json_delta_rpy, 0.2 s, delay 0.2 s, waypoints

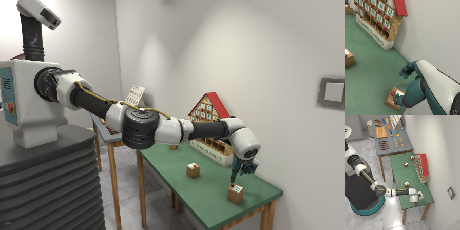R 400 -672 95, 5 22 -97, 100 -6 4, 53, tips 15 13 124, 24 80 125, 6 80 125, -10 40 66, -21 39 59. Base. Camera -277 -869 506, 78 58 -24, 59 -81 -2

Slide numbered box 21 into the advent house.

{"arm": {"position": {"x": -16.5, "y": -9.1, "z": -11.3}, "rotation": {"roll": 3.4, "pitch": 1.9, "yaw": -3.9}, "grip": 0.56, "thumb": {"thumb_x": 0.1, "thumb_y": 0.4, "thumb_z": 0.1}, "index": {"index_x": 0.0, "index_y": -0.6, "index_z": 0.0}, "ring": {"ring_x": 0.0, "ring_y": 0.2, "ring_z": -0.1}, "little": {"little_x": 0.9, "little_y": 0.1, "little_z": -0.2}}, "base": {"forward": 0.0, "left": 0.2, "turn_left": 0.0}}
